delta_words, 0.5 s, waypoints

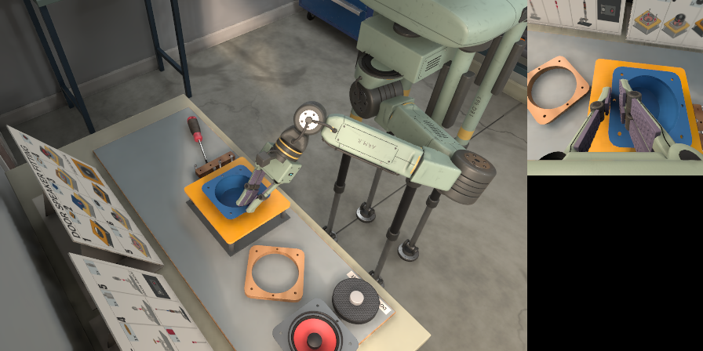R -29 814 625, -55 75 -37, -65 -10 75, 13. Base. Camera 921, 0 75 66, 100 0 0

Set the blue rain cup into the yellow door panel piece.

R down 13 tipaway 0 close 4 B500500500
